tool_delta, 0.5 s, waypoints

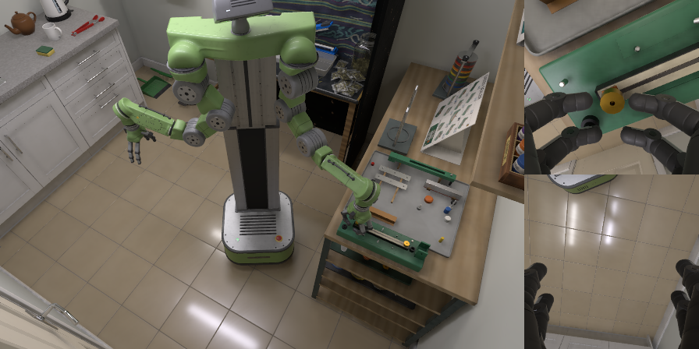R -608 1198 1105, 0 100 0, -29 0 -96, 126, tips 18 -74 147, 18 74 147, -18 74 147, -18 -74 147. L 339 1269 714, 0 100 0, 56 0 -83, 31, tips 19 22 130, 18 -25 130, -18 -17 131, -18 17 130. Base. Camera 1341, -3 79 62, 100 4 0

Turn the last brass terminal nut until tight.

R500500500500500500500r500500500 L500500500500500500494t500499500i500504500m500496500r500504500 B500500500
